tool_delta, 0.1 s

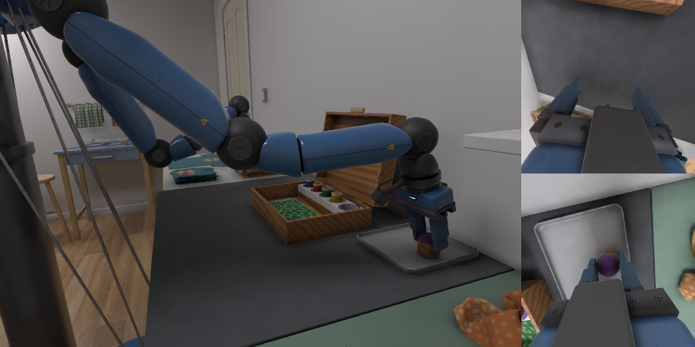R 340 290 557, 26 96 8, 30 0 -95, 40. L -25 227 1074, 23 97 7, -93 24 -29, 94. Base. Camera 332, -1 24 97, 100 4 0

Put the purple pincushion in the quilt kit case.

R501498490500500500497 L500500500 B500500500
